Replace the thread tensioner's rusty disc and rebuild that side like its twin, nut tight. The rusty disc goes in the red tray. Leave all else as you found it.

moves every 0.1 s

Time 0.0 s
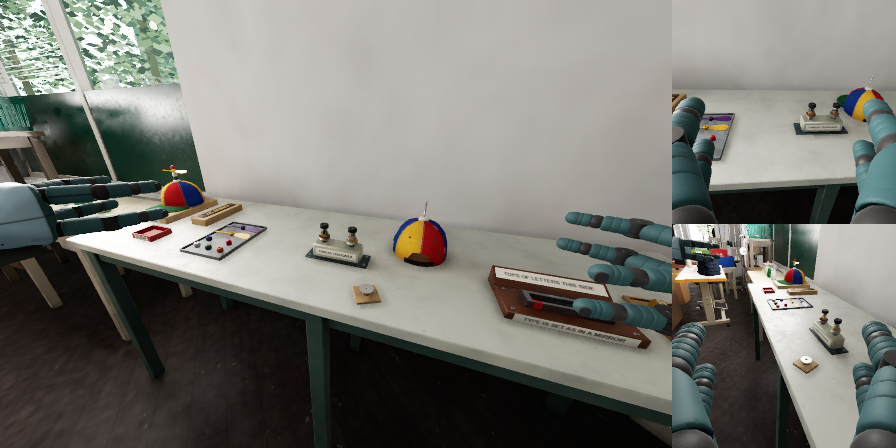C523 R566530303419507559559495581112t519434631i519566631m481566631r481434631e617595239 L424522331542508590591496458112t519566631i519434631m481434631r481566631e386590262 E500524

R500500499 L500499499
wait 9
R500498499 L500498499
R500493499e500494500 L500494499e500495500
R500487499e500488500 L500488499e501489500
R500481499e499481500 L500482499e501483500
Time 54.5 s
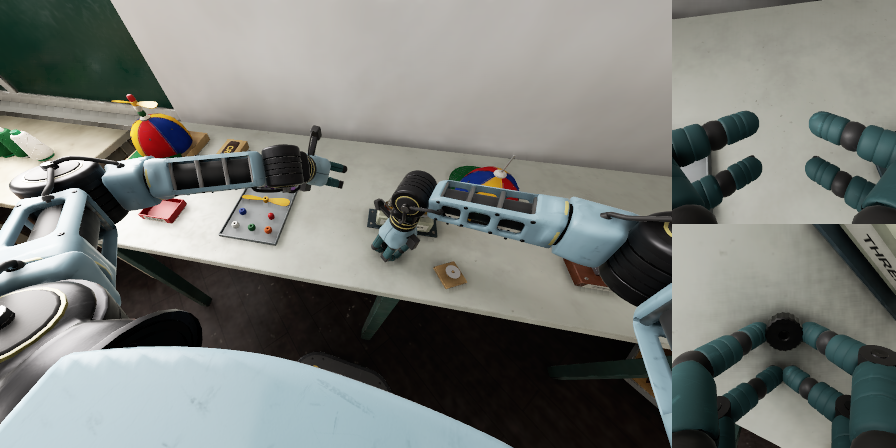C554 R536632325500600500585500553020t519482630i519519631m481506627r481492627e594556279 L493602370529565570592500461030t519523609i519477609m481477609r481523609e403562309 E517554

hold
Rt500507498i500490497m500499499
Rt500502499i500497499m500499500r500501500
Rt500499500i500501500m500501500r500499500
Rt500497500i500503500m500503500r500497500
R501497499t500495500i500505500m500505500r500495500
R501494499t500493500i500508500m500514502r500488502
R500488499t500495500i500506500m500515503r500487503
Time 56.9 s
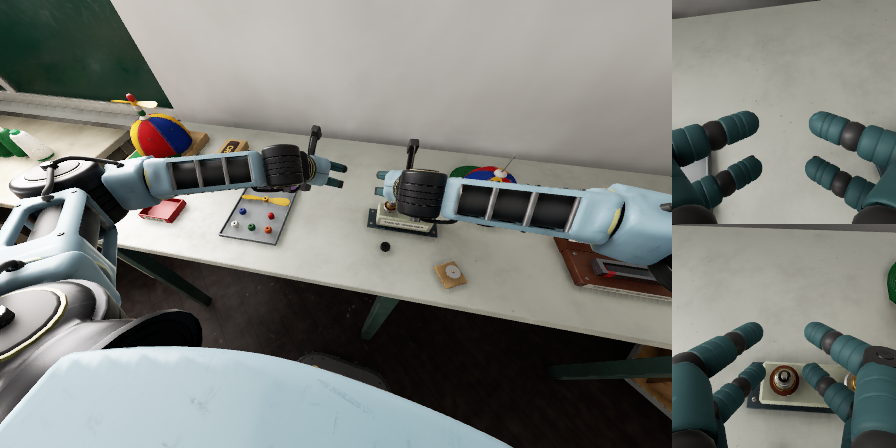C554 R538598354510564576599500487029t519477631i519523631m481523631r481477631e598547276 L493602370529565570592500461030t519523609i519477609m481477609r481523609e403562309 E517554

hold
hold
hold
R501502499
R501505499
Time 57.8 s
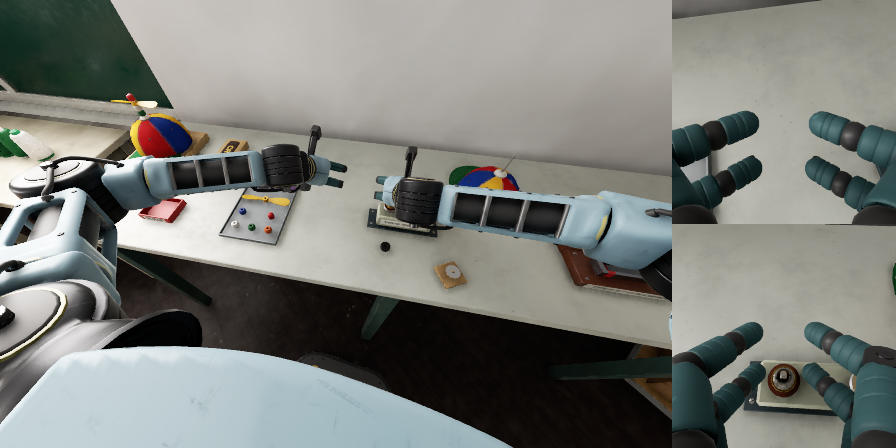C554 R538603355510564576599500487029t519477631i519523631m481523631r481477631e598550276 L493602370529565570592500461030t519523609i519477609m481477609r481523609e403562309 E517554

R500515499
R500511498t500505500i500495500m500495500r500505500
R500506498t500511500i500489500m500489500r500511500
Rt500511500i500489500r500511500
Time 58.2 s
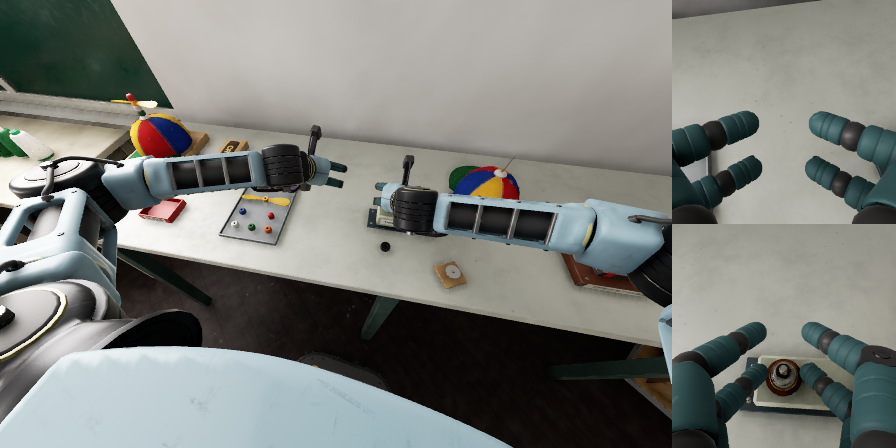C554 R538608354510564576599500487021t519482631i519519631m481519631r481481631e597552277 L493602370529565570592500461030t519523609i519477609m481477609r481523609e403562309 E517554

R501500499t500501500i500498500m500498500r500503500
Rt500501499i500495498m500494498r500506498
Rt500501499m500493497r500507497
Rt500505499i500493498m500491497r500509497
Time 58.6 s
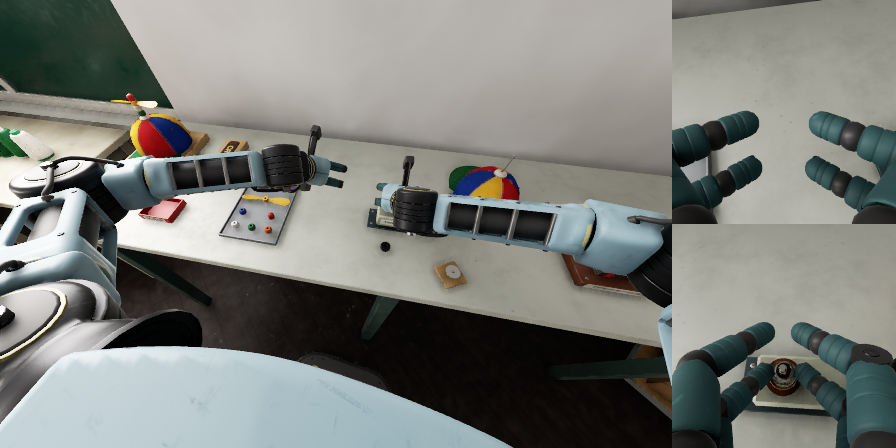C554 R538608354510564576599500487011t519486630i519513630m481516631r481484631e597553277 L493602370529565570592500461030t519523609i519477609m481477609r481523609e403562309 E517554

Rm500491497r500509497
hold
hold
hold
R500497499
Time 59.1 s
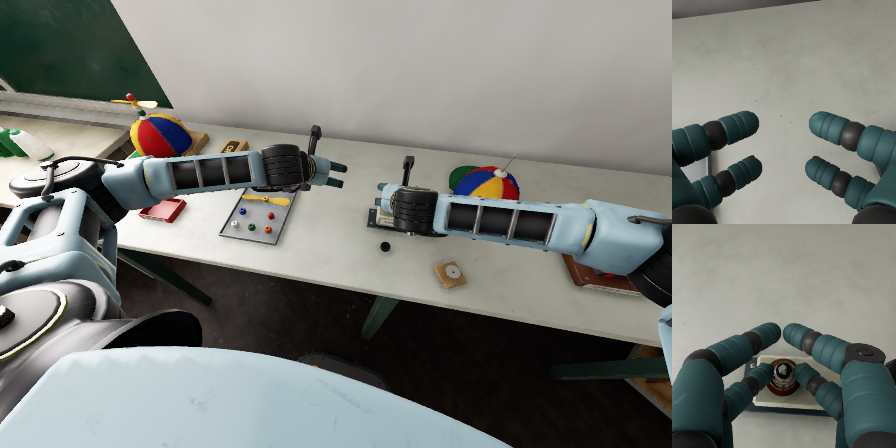C554 R538608354510564576599500487001t519490629i519507628m481515631r481484631e597553277 L493602370529565570592500461030t519523609i519477609m481477609r481523609e403562309 E517554

R500493499
R500486499
R500479499 L501499498
R501473498 L504499497499501501500
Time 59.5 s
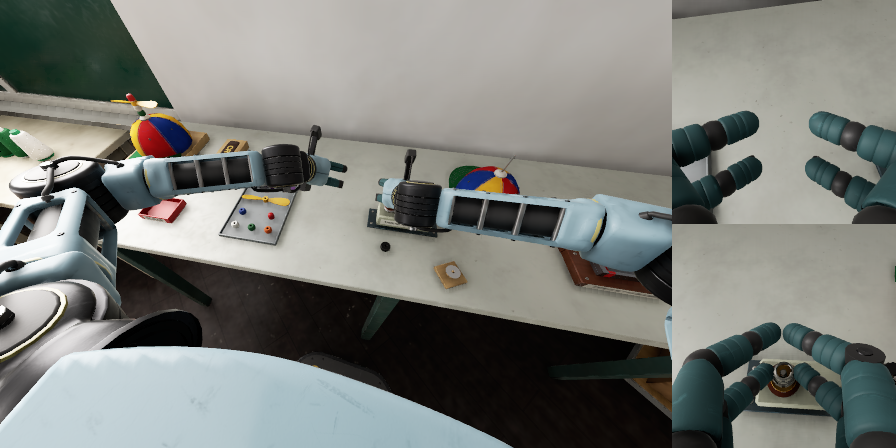C554 R538603355510564576599500487001t519490629i519507628m481515631r481484631e598551276 L493602370529565570592500461030t519523609i519477609m481477609r481523609e403562309 E517554

R502468498 L510499494497501503500
R508463497500501500500 L519498490493503506500
R517460495500503500500 L529498486489504509500
R532462492500505500500e519479482 L540497481483507513500
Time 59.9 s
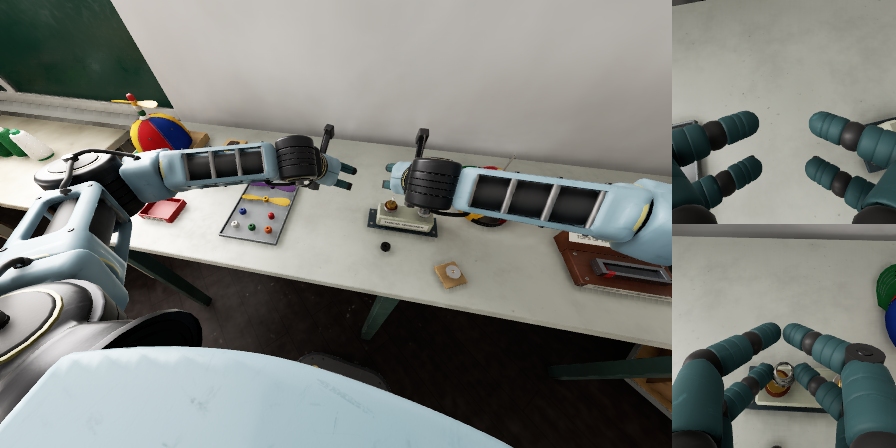C554 R541591354511564576599500486001t519490629i519507628m481515631r481484631e601545274 L500602367527573563591503458030t519523609i519477609m481477609r481523609e409561313 E517554

R546467488500507500500 L548497477479510517500
R557475485500508500500 L553497474474513520500
R562482483499508500500 L554499472471514521500
R564488483499509500500 L554501473470515519500
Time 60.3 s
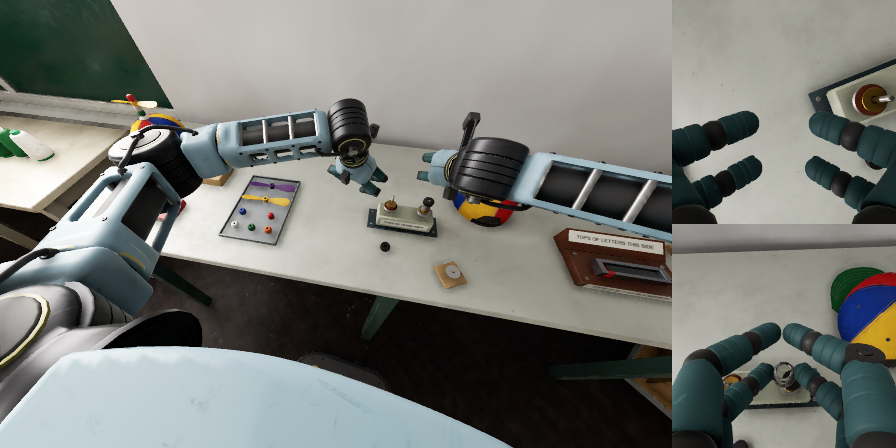C554 R560583349517565574597500477001t519490629i519507628m481515631r481484631e610541264 L517602358514593534582508444030t519523609i519477609m481477609r481523609e431558322 E517554

R564491483500509500500 L553503474471515517500
R564494483500510500500 L547508477475513513500
R564497482500510500500e521502459 L538512481480510509500
R564499482500510499500 L524514487487506505500
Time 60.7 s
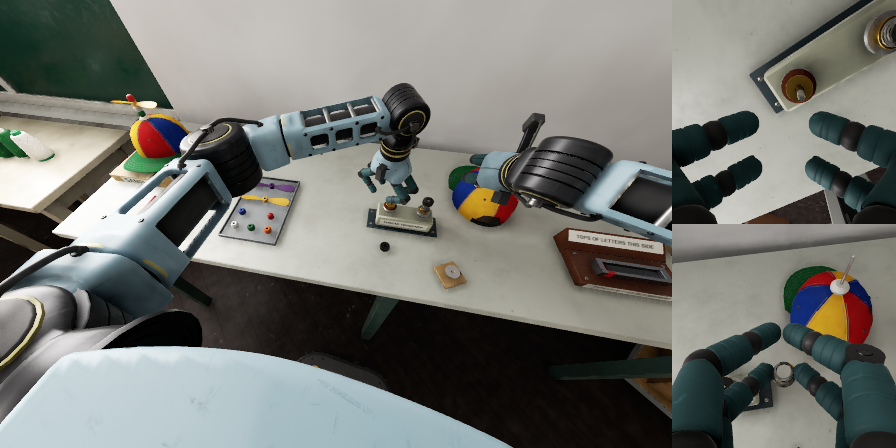C554 R582581343525565572594501466001t519490629i519507628m481515631r481484631e619542249 L532605350502600505572502431030t519523609i519477609m481477609r481523609e456556323 E517554

R563500483500510499500 L512513492492504503500
R563501483500509499500 L503509497
R562502483500508499500
R558503484500507499500
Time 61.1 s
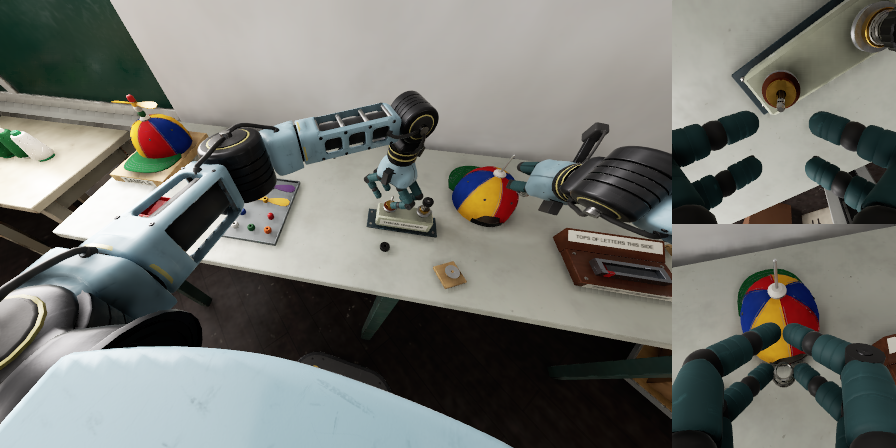C554 R604582338533564569590500457001t519490629i519507628m481515631r481484631e624544235 L534608349500600500570500429030t519523609i519477609m481477609r481523609e462557322 E517554

R552503486500506499500
R538503489500505500500
R526502492
R513500496
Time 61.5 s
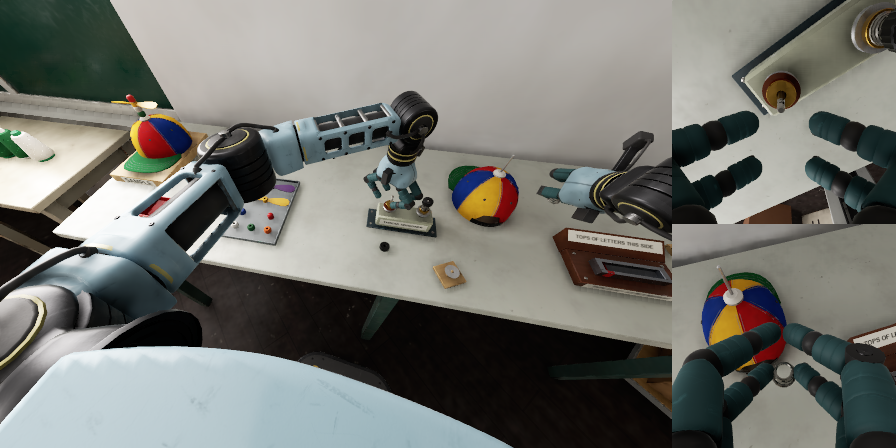C554 R618583334536565567588501453001t519490629i519507628m481515631r481484631e625546226 L534608349500600500570500429030t519523609i519477609m481477609r481523609e462557322 E517554

hold
R500499499
hold
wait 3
R497498500
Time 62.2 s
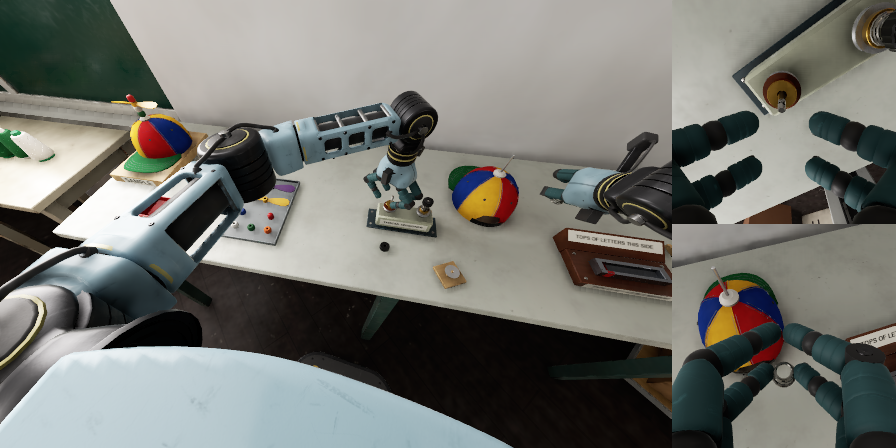C554 R618583334536565567588500453001t519490629i519507628m481515631r481484631e625546225 L534608349500600500570500429030t519523609i519477609m481477609r481523609e462557322 E517554

hold
hold
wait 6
L499502499
L499505499
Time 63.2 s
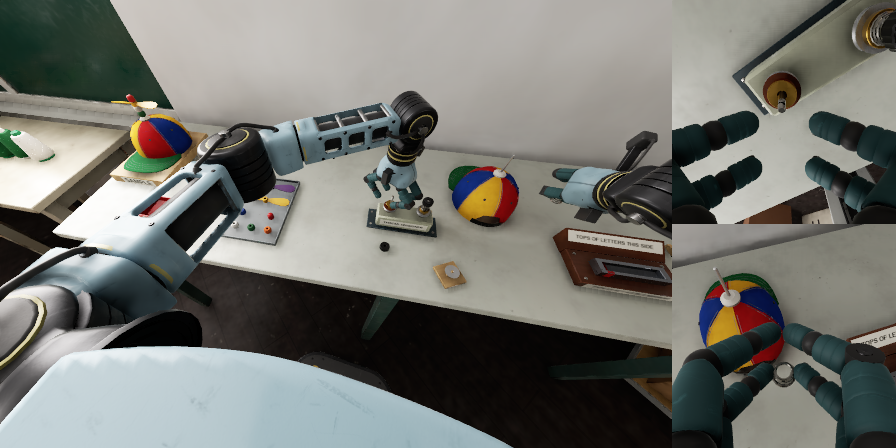C554 R618583334536564567588500453001t519490629i519507628m481515631r481484631e625546226 L534608349500600500570500429030t519523609i519477609m481477609r481523609e462558322 E517554

L498511500
L498516501
L498520501
L498521500
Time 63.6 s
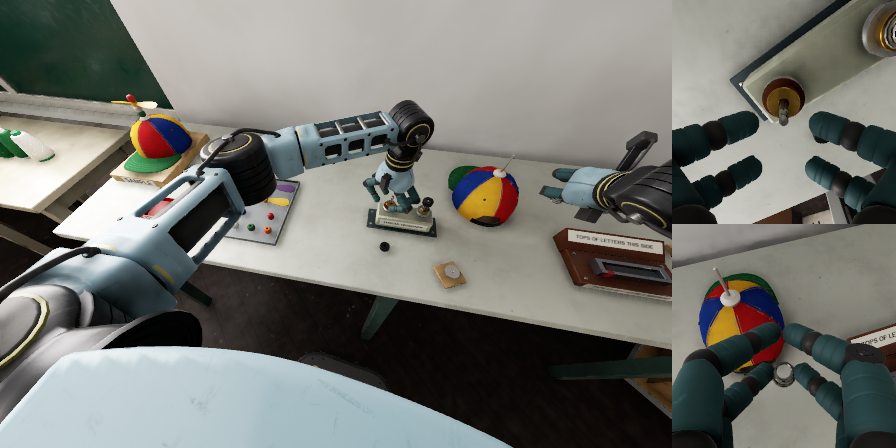C554 R618583334536565567588500453001t519490629i519507628m481515631r481484631e625546226 L534613350500600500570500429030t519523609i519477609m481477609r481523609e462560322 E517554

L498517499
L498511499t500494500i500506500m500506500r500494500
L499506499t500488500i500512500m500512500r500488500
Li500512500m500512500r500488500
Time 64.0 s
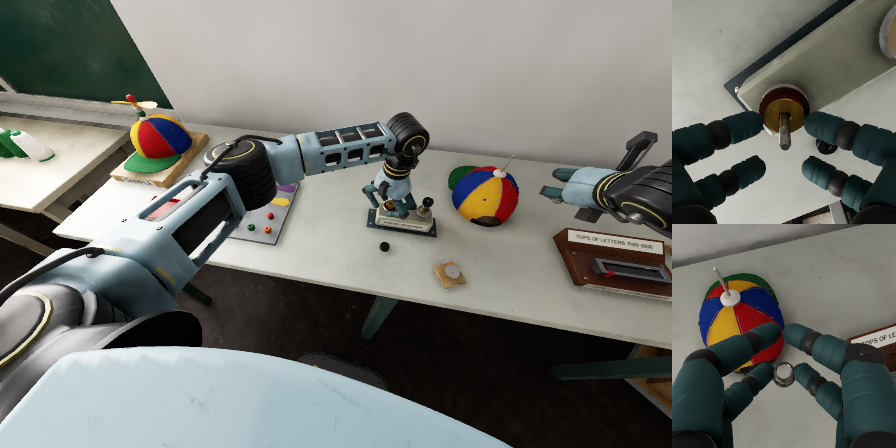C554 R618583334536564567588500453001t519490629i519507628m481515631r481484631e625546226 L533618350500600500570500429020t519518609i519481609m481481609r481519609e462562321 E517554

Lt500499499i500502499m500502499r500498499
Lt500497497i500506496m500504497r500496497
hold
Lt500495498i500507497m500505497r500495497
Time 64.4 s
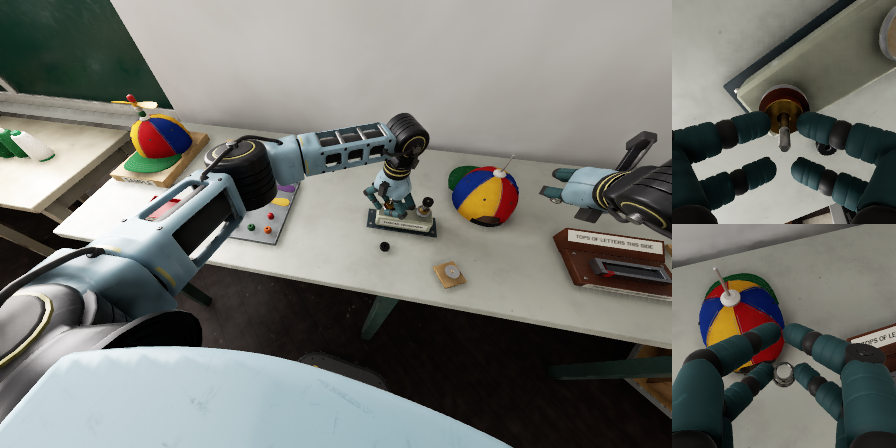C554 R618583335536565567588500453001t519490629i519507628m481515631r481484631e626546226 L534618350500600500570500429015t519515609i519484609m481488607r481512607e462562321 E517554

hold
R499499499
Li500508496
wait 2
L498500500
L498498500
L498494500
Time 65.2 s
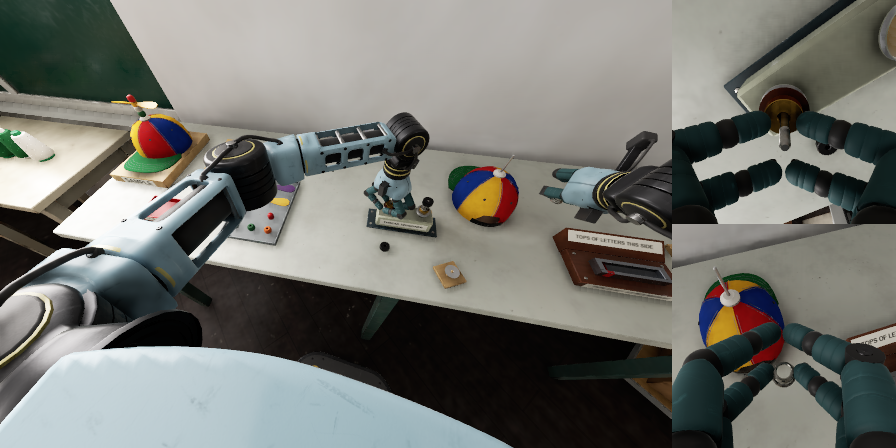C554 R618583334536565567588500453001t519490629i519507628m481515631r481484631e625546226 L533618350500600500570500429015t519515609i519484609m481491605r481509605e462562321 E517554

L498489499
L498481499
L498475499
L499469499
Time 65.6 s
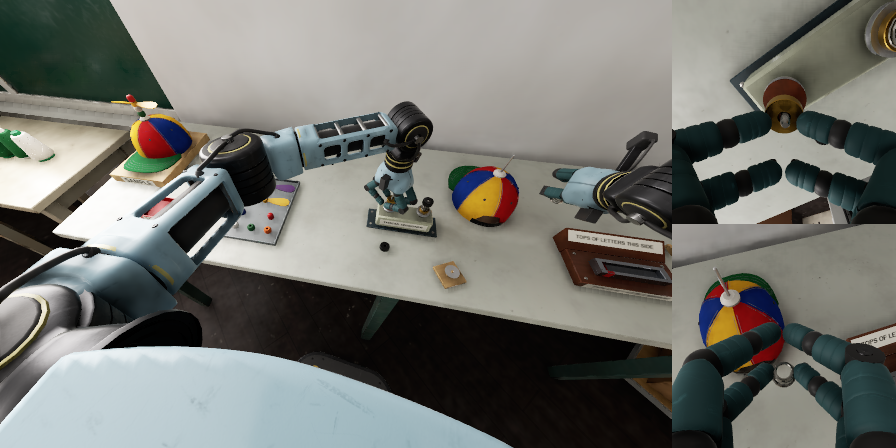C554 R618583334536564567588500453001t519490629i519507628m481515631r481484631e625546225 L533612350500600500570500429014t519515610i519485609m481491605r481509605e461559322 E517554

L498467499
L491468495
L481475490
L470495483
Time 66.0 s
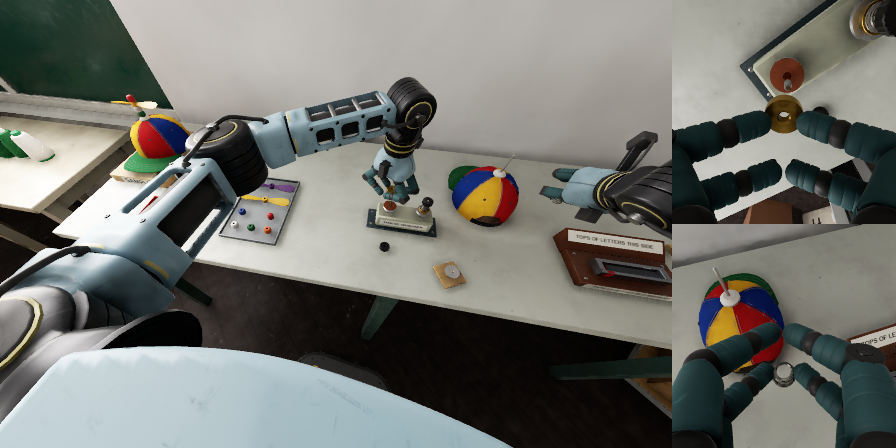C554 R618583334536565567588500453001t519490629i519507628m481515631r481484631e625546225 L530602348500600500570500429014t519515610i519484609m481491605r481509605e458555323 E517554

L463517480
L462537479
L464548480
L470554482
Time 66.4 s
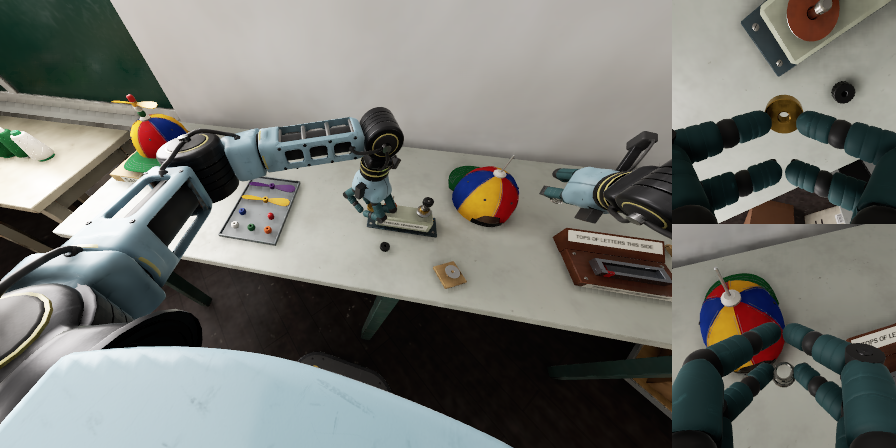C554 R618583334536564567588500453001t519490629i519507628m481515631r481484631e626546225 L518614341500600501570500429014t519515610i519484609m481491605r481509605e445561324 E517554

L476555485
L483550490
L489542494
L494531496
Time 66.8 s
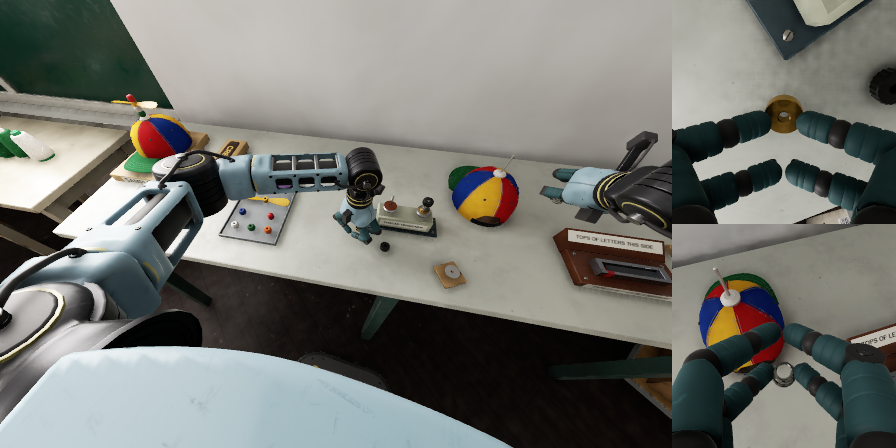C554 R618583334536565567588500453001t519490629i519507628m481515631r481484631e626546225 L513629338500600500570500429014t519515610i519484609m481491605r481509605e438568322 E517554

L497521498
L499513499
L499507499
L499503499
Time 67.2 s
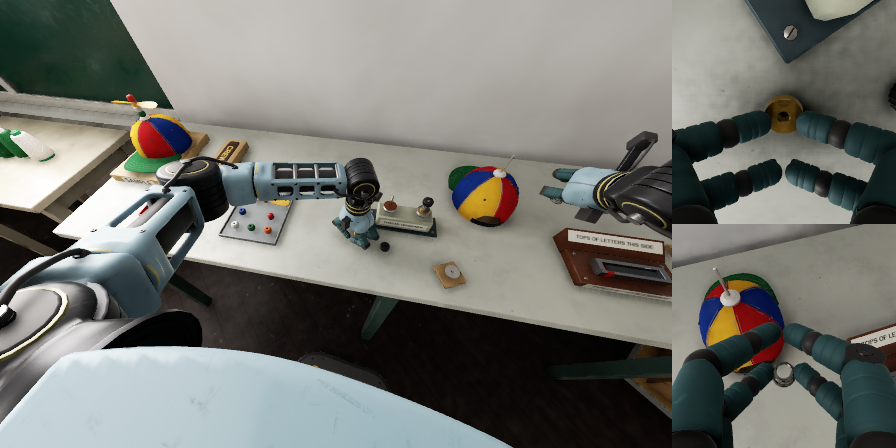C554 R618583334536565567588500453001t519490629i519507628m481515631r481484631e626546225 L512635338500600500570500429014t519515610i519484609m481491605r481509605e438570321 E517554

L499501499
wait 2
Li500506496
Lt500498499i500503499
Lt500501500i500499500m500499500r500501500
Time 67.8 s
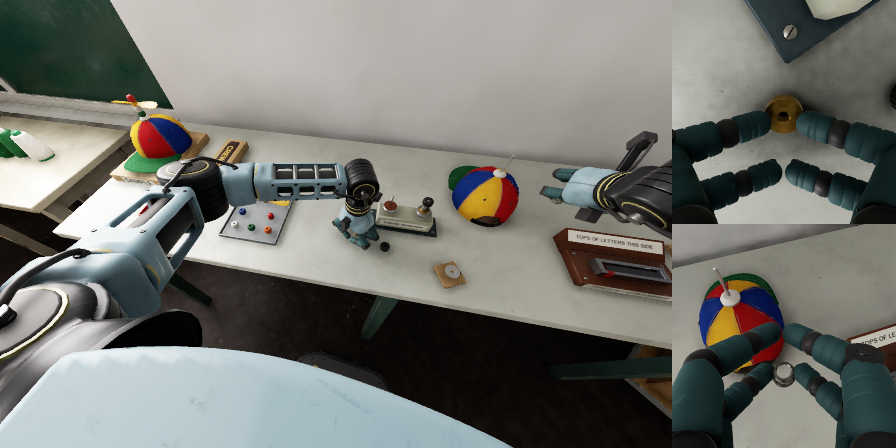C554 R618583334536564567588500453001t519490629i519507628m481515631r481484631e626546226 L513636338500600500570500429014t519515610i519484609m481491605r481509605e438571321 E517554

Lt500503500i500497500m500497500r500503500
L499497499t500505500i500495500m500495500r500505500
L499494499t500505500i500495500m500491502r500509502
L499488500m500491503r500509503
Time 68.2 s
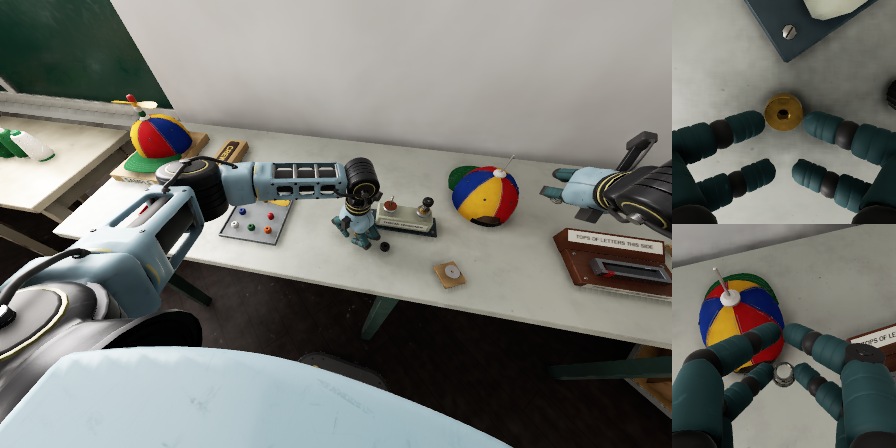C554 R618583334536565567588500453001t519490629i519507628m481515631r481484631e626546225 L513635338500600500570500429023t519520610i519481610m481487606r481513606e438570321 E517554

L499482500t500504500i500496500m500491503r500509503
L501473501t500506501i500494501m500490504r500510504
L505466503
L513459507
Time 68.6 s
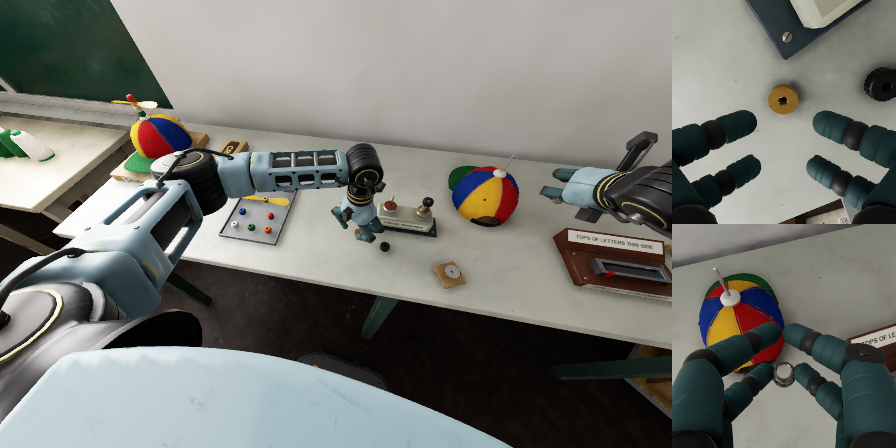C554 R618583334536564567588500453001t519490629i519507628m481515631r481484631e626546226 L514625339500600500570500429035t519526610i519475610m481475610r481525610e438567322 E517554

L522456512
L531458517
L537463519
L537471519
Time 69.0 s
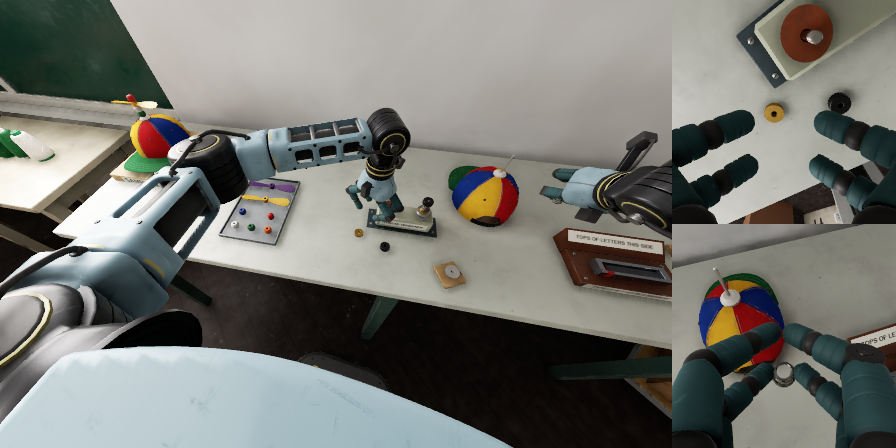C554 R618583334536565567588500453001t519490629i519507628m481515631r481484631e626546226 L524612345500600499570500429036t519526611i519474610m481474611r481526611e449561324 E517554

L533479517
L524489513
L516497509
L508500505
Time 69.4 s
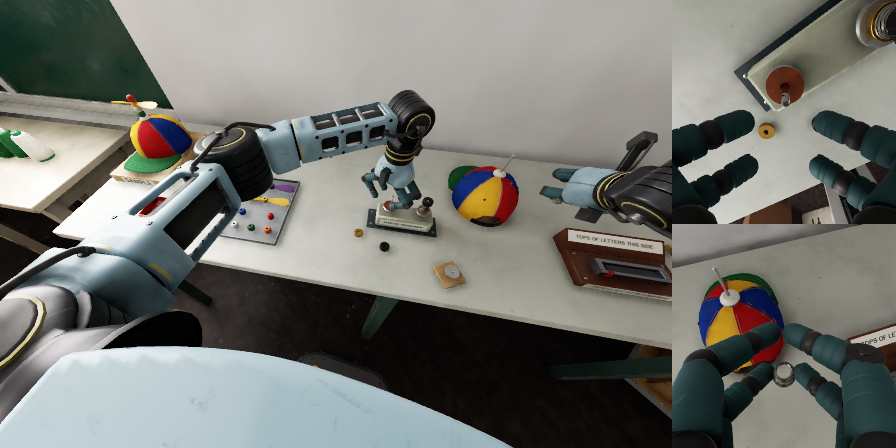C554 R618583334536565567588500453001t519490629i519507628m481515631r481484631e625546226 L533608349499600499570500429036t519526611i519474610m481474611r481526611e460557322 E517554

hold
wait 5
L498500499
hold
hold
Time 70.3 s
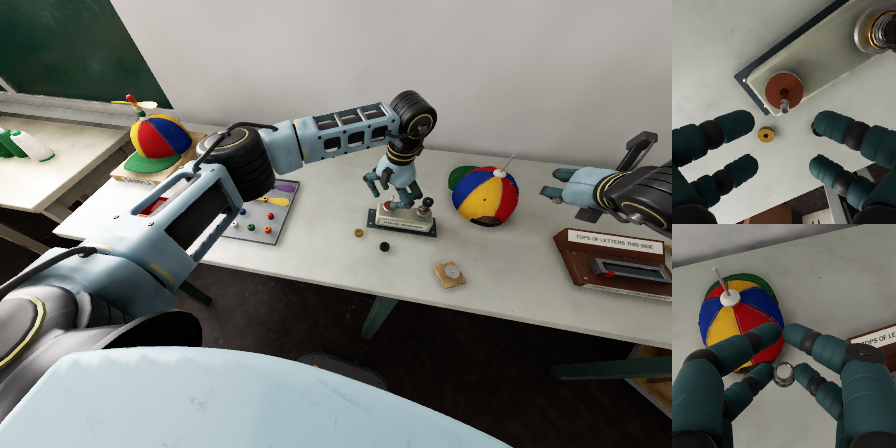C554 R618583334536565567588500453001t519490629i519507628m481515631r481484631e625546225 L533608350500600500570500429036t519526611i519474610m481474611r481526611e462557322 E517554

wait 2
L498503500
L498507500
L498514500
L499519499
